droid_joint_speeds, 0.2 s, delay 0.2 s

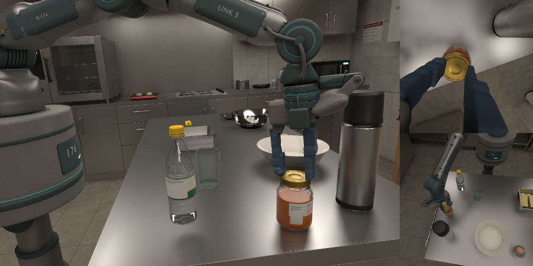R joints 24 71 46 -1 57 103, 730 -323 118, 8 -5 -100, 80 -59 9, 40. Torso joints 383. Camera 480 -783 338, 9 96 -25, 99 -11 -6

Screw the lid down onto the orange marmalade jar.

[0.00, -0.01, 0.03, -0.01, -0.03, 0.09, 0.56, 0.000]
